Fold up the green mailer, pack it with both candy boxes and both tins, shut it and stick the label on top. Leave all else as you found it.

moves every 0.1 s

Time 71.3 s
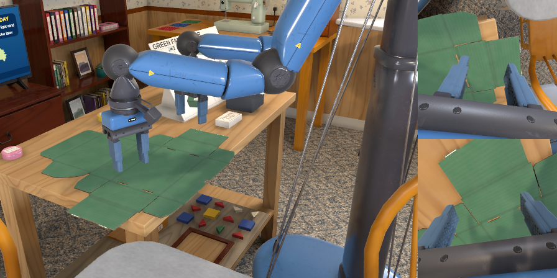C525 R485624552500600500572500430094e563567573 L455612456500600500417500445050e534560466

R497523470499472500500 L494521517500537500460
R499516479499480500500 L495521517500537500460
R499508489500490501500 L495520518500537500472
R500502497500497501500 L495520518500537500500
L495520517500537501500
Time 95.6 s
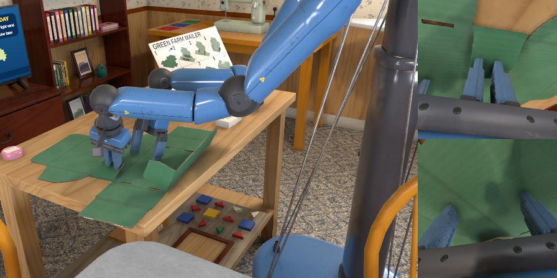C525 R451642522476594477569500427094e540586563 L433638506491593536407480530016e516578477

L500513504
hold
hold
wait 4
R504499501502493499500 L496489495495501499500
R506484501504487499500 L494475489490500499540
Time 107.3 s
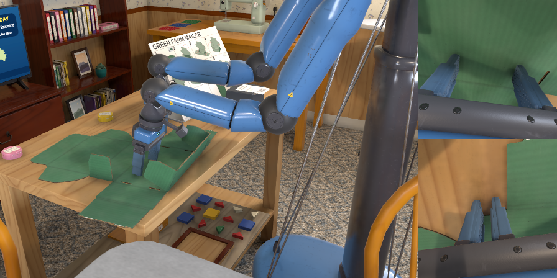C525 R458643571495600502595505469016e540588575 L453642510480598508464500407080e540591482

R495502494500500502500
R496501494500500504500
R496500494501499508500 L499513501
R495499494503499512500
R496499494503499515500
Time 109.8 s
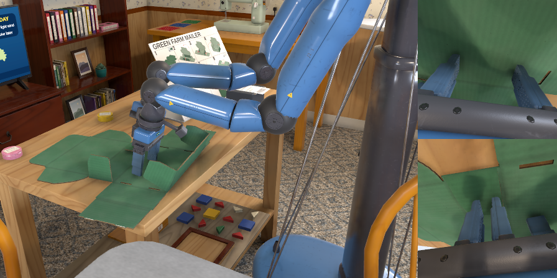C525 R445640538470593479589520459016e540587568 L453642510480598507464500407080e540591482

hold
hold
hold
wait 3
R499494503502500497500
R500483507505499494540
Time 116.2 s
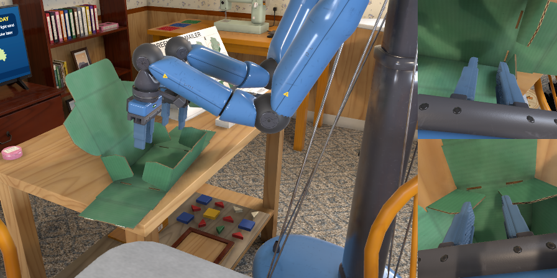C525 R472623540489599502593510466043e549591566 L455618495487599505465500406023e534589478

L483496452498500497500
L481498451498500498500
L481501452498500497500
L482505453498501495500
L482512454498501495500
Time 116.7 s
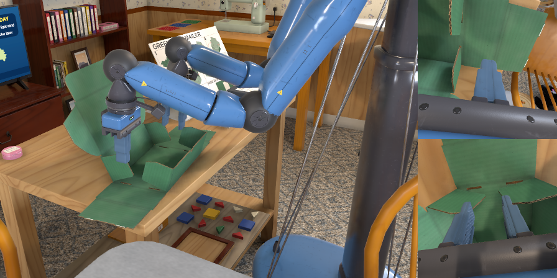C525 R472623540489599502593511465043e549591566 L447617471492600503465500406000e525584469

L482519455498502496500
L483523457499502497500
L484523459499502498500
L486520465499502498500
L489515474
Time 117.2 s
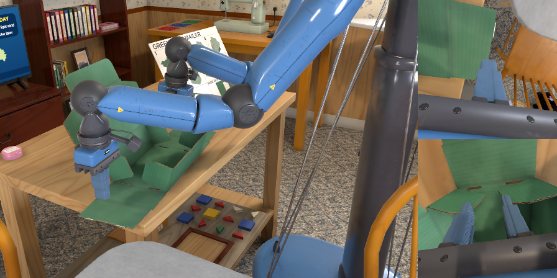C525 R472623540489599502593511465043e549591566 L439627445500600501461501408000e516577460

L493509487499501500500
L497504497
L497501501499500500500
L498501501
R504518503
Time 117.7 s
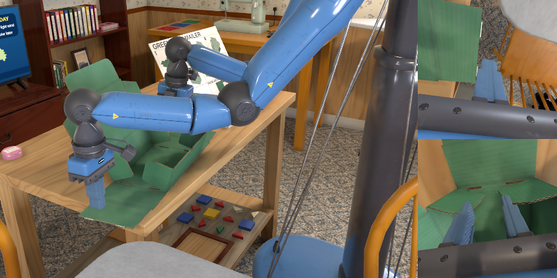C525 R472623540489599502593511466043e549591566 L437629442500600500460500408000e515576458

R503510502501500497500
R502502501501501498500
R501495502499500500500
R501489502496500502540
R502489501495500503540
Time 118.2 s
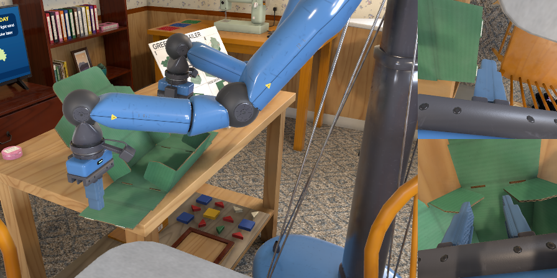C525 R472621540488599500593511465045e549591566 L437630442500600500460500408000e515576458

R503492500495500502540
R502496500497500500540
R500500500499500500540
R499501500500500500530
hold
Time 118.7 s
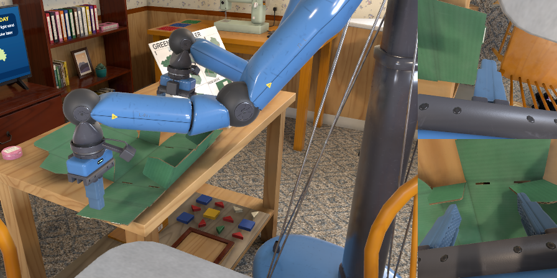C525 R473618540487599495593511465093e550592567 L437630442500600500460500408000e515576458

R501500500
hold
hold
hold
hold
hold
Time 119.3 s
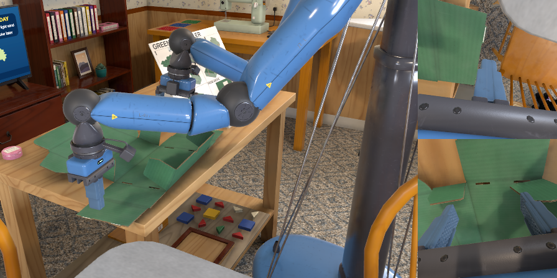C525 R473618540487599495593511465094e550592567 L437630442500600500460500408000e515576458

hold
hold
R502499500
R503499500
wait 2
R500499500
hold
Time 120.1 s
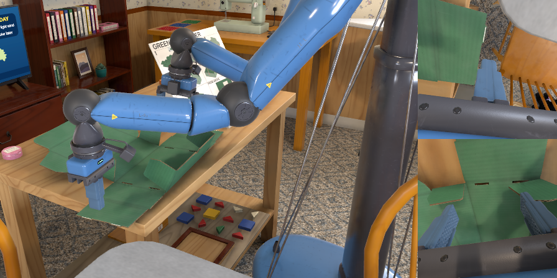C525 R474618540487599495593511465094e551592567 L437630442500600500460500408000e515576458

R500498500 L500499500
R500493500e500493500 L500493500e500492500
R500484500e500484500 L500484500e500483500
R500478500e500479500 L500477500e500479500
R501476500e499479500 L501475500e500479500
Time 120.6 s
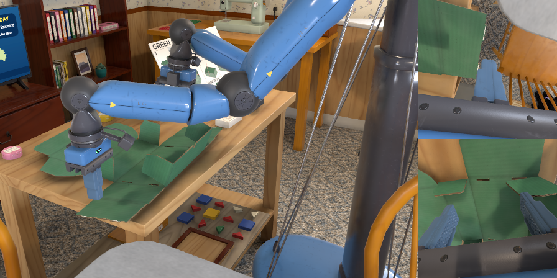C525 R474610540487599495593511465094e550586567 L437622442500600500460500408000e515570458

R501476500e499479500 L501476500e500479500
R500481500e501479500 L500481500e500479500
R500490500e502484501 L500490500e500484500
hold
hold
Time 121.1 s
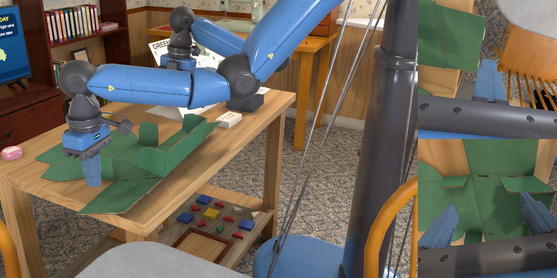C525 R474604540487599495593511465094e551577567 L437615442500600500460500408000e515561458

hold
hold
hold
R490507506501501499500 L505499514501500501540
R478516512503502499500 L509499529501501502540
R470523516504503499500 L512500541501501503540
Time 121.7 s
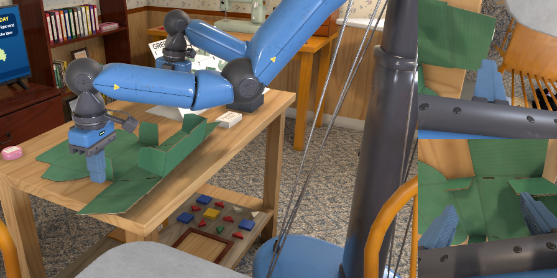C525 R469607543488599498593510464094e548576567 L439615448498600501460500408000e518564461

R466526518504504498500 L514499547501500503540
R470523516504504498500 L515500549502500503540
R478516512503503499500 L515500548502501504540
R488508507 L516501548502501504540
R497502502501500501500 L516503548502500503540
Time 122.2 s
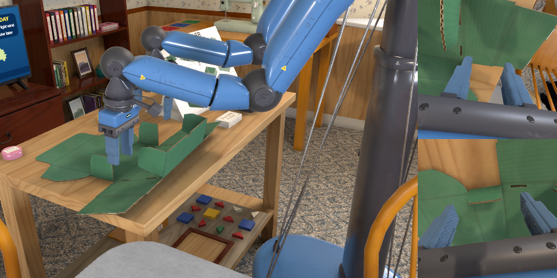C525 R455618550491600504591510459094e537571567 L446615474491600503459499409052e530573471

L515505549502500504528
L514508549503500504500
L513510548503500504500
L512513546502500505500
L511521538502501504500
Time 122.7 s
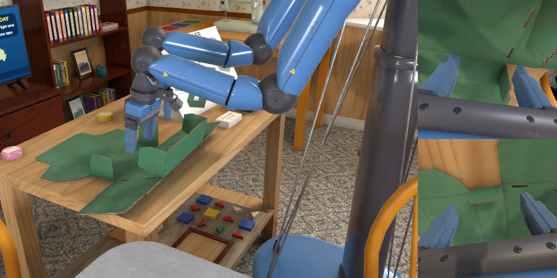C525 R455618550490599504591511459094e538571567 L454620501483598507459499409080e540577479

L508530528502501502500
L504536515501500501500
L502538504
L501533499
L500524499
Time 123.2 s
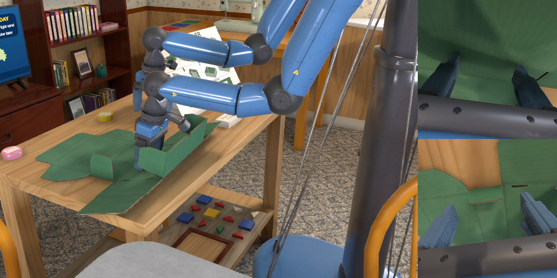C525 R455618550490599504591511459094e538571567 L456639509481598508459500409080e543578480

L500518500
L500514500
L500511500
L500511499500500500500
hold
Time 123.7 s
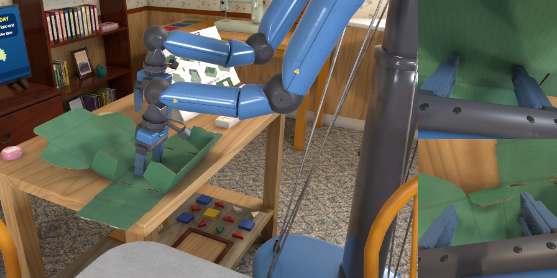C525 R456617550490599504591511459094e538571567 L456642509480598509459500409080e542578480

hold
L501511500
hold
R497501500
R496501500
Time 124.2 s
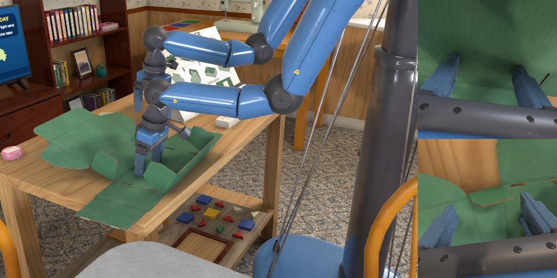C525 R456617550490599505591511459094e538571567 L456642509481598509459500409080e543578480

R496501500
hold
hold
R500512499 L501512500
R501523499 L501513500
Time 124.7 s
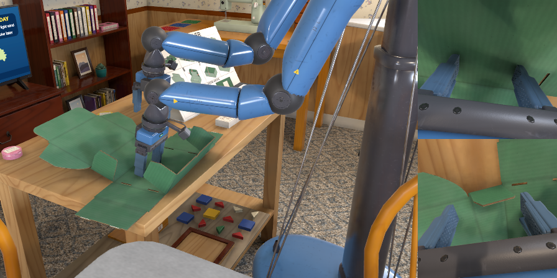C525 R456619549490599505591511459094e538571567 L456642509481598509459500409080e543578480

R501526499
R500523499 L501514500
R502515498
R504506497
R505502497499501499500
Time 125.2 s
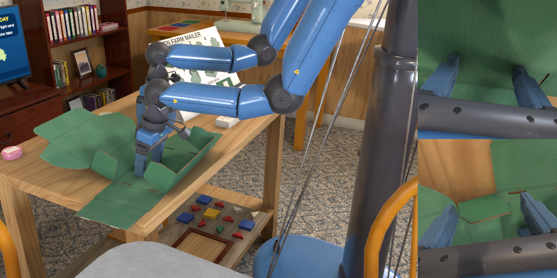C525 R458628548490599505591511459094e540573567 L456642509481598509459500409080e543578480

R505501497499501497500
R506497496498500495500
R509494494497499494500
R511493493497499493500
R512492492497500492500
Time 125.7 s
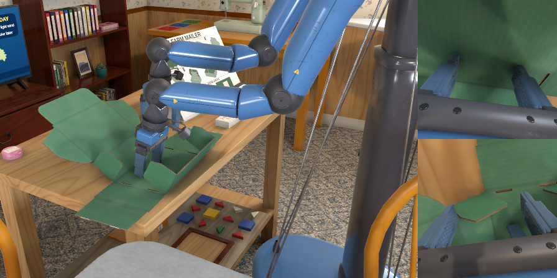C525 R463625546497600501591503459094e541573567 L456642509481598509459500409080e543578480

R513493491497500491500
R514494491496500491500
R515495491496500490500
R514497491496500490500
R513499491496500492500
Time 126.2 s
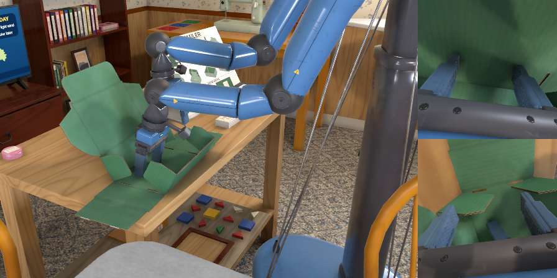C525 R471621541512599495590487459094e539572566 L456642509481598509459500409080e543578480

R513501492497500494500
R512503493498500495500
R511505493498499496500
R510506493499499496500
R509508494499500497500
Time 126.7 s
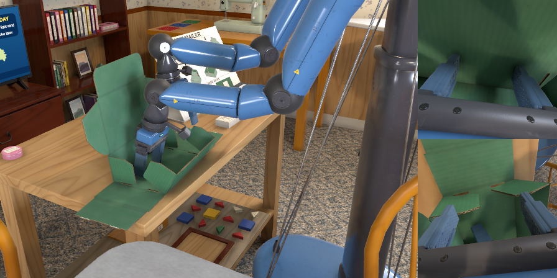C525 R478621537519598491589479460094e542573566 L456642509480598509459500409080e543578480

R506509496500500501500
R503509498502500504489
R501508499502500503500
R501507499501500501477
R499507500500500500500
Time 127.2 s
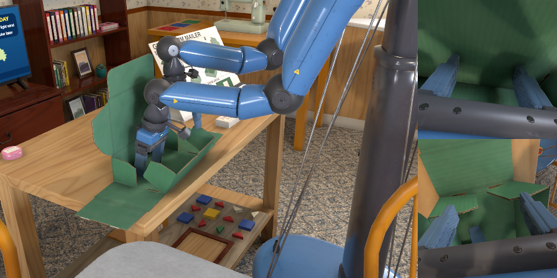C525 R480623536513599494590486459085e547575566 L456642509481598509459500409080e543578480

R496508502501500501475
R495508502501500502500
R495507502501499502490
R494508502501499502500
R494508502502500503493
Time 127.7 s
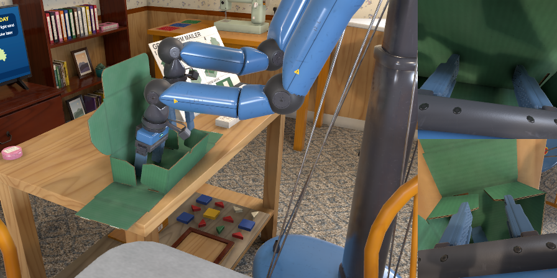C525 R479624537510599495591489459050e547576566 L456642509480598509459500409080e543578480

R494509503503500505500
R494509503503500506500
R495510503504500508500
R495511502504500509500
R497512502503500505500
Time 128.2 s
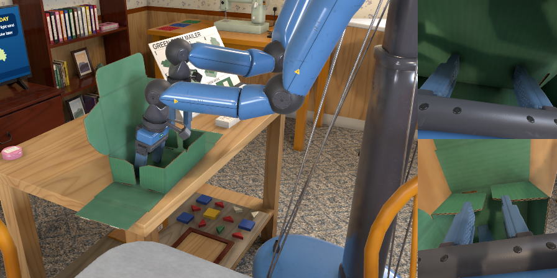C525 R477625537495600501591505459042e552578566 L456642509480598509459500409080e543578480

hold
hold
R500511501499500497496 L501500495499500498460
R500512500498500495500 L502485490499500497460
R501512500499500495500 L501465487499500498460
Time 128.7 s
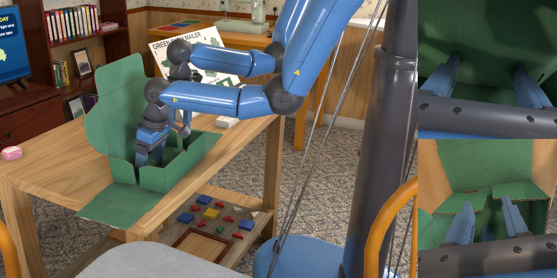C525 R477625537496600501591504459041e552578566 L457639507483598508459500409076e543578480

R502513501499500496500 L502455484498500497460
L500454480498500496460
L496459475498500496460
L489474466498500496460
L482488457498500496500
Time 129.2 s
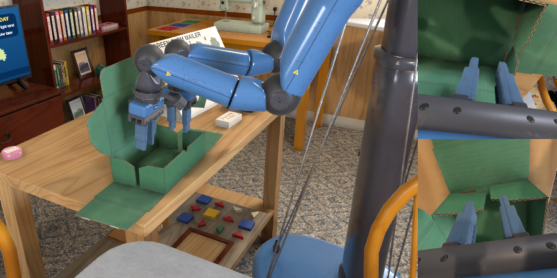C525 R477625537498600500591501459036e551577566 L456618494488599505459500409020e539577477

L479495453499500496500
L478497452499500496500
L479501453498501496500
L479505454498501497500
L479512455498501498500
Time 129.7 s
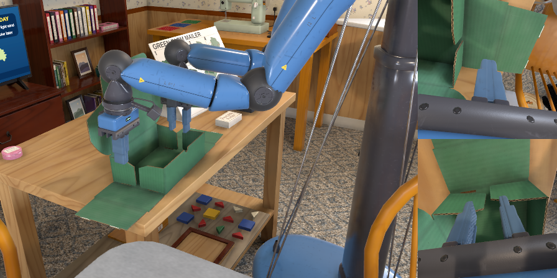C525 R477625537498600500591501459036e551577566 L445617467495600503458501409000e526571469

L480518456498502498500
L480522458498502498500
L481522460498502498500
L484519466498502498500
L487515475
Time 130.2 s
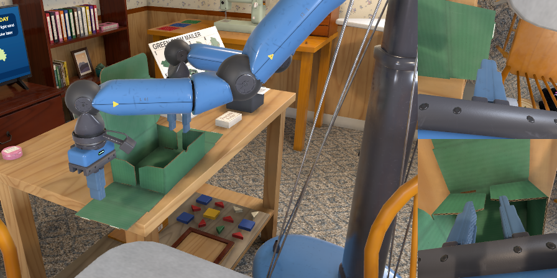C525 R477625537498600500591501459036e551577566 L436627445500600501454500411000e514561460

L492509487
hold
hold
hold
hold
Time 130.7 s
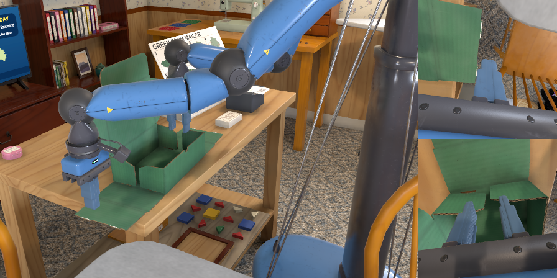C525 R477625537498600500591501459036e551577566 L434629441499600500454500411000e511558458

hold
hold
L498502501
hold
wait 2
L499511501
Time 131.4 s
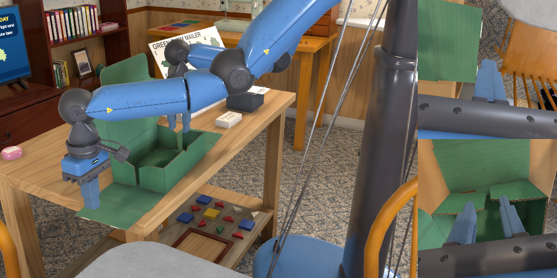C525 R477625537498600500591501459036e551577566 L434630442499600500454500411000e511558458

L499521501
L498526501500501499500
L498526501
L499522501500500500500
L499515501
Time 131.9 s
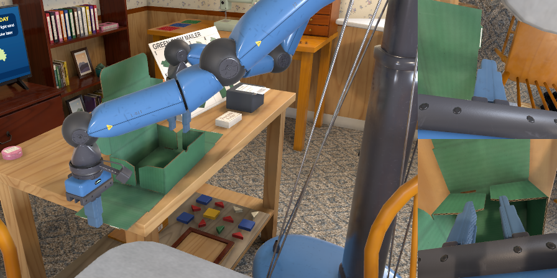C525 R477625537498600500591501459036e551577566 L434642442500600500454500411000e506553457

L500508503
L502503506
L502501506
L501501505
L500500505502500502500
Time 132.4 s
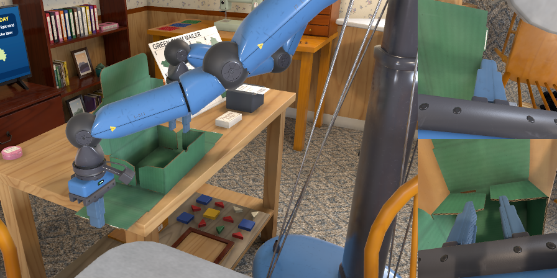C525 R477625537498600500591501459036e551577566 L435643444499600500454499411000e508555458

L500498504504500505500
L501498504506500509500
L501499504507501512500
L501499504508501513500
L501499503508501514500
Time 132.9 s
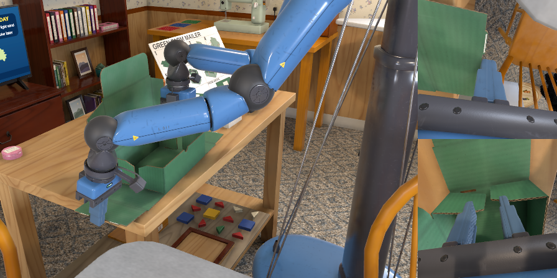C525 R477625537499600500591501459036e551577566 L435641444478597510454499411000e521566458

L501500503509501514500
L500499504509500512500
L500495504508497506500
L500490505508494499500
L501484506508495495500
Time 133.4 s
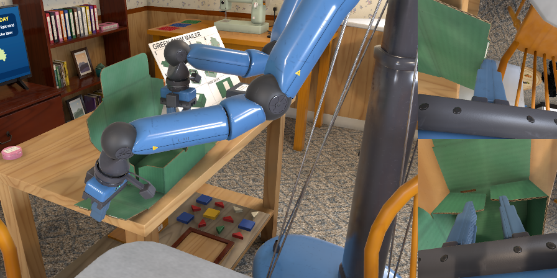C525 R477625537499600500591501459036e551577566 L435638445465591522459507409000e530572457

L501479508506497495500
L503476510503499495500
L504474512500501494500
L505473514496502493500
L506473517493503493522
